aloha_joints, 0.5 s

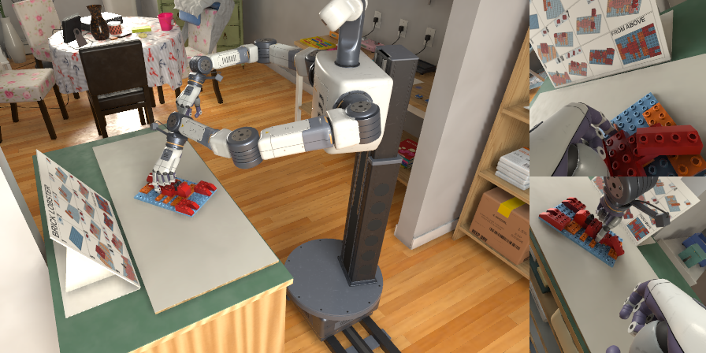R joints 76 66 -76 98 98 -57 -22, 560 -286 128, 0 0 -100, 64 77 0, 21, tips 17 22 107, 17 72 108, 6 44 74, -10 40 66, -21 39 60. L joints 77 -3 -89 52 43 -97 112, 667 10 40, 2 0 -100, -56 -83 -1, 38, tips 14 -10 124, 15 -83 125, 6 -44 67, -10 -41 60, -21 -40 54. Torso joints 663. Base. Camera 497 1186 888, -12 -80 -58, -99 16 -1
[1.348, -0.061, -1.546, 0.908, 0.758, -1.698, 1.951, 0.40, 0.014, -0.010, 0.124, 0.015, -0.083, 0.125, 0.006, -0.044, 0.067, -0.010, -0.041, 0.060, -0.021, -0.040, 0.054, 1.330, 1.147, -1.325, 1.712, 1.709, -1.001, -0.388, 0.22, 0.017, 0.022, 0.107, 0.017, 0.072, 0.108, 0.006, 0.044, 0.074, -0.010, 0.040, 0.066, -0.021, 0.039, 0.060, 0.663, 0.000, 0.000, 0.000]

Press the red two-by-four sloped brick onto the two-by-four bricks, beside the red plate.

[1.370, -0.061, -1.583, 0.923, 0.784, -1.707, 1.964, 0.48, 0.014, -0.005, 0.124, 0.015, -0.089, 0.125, 0.006, -0.044, 0.068, -0.010, -0.041, 0.061, -0.021, -0.041, 0.054, 1.332, 1.148, -1.325, 1.714, 1.709, -1.003, -0.386, 0.22, 0.017, 0.021, 0.107, 0.016, 0.072, 0.107, 0.006, 0.044, 0.074, -0.010, 0.040, 0.065, -0.021, 0.039, 0.060, 0.662, 0.000, 0.000, 0.000]
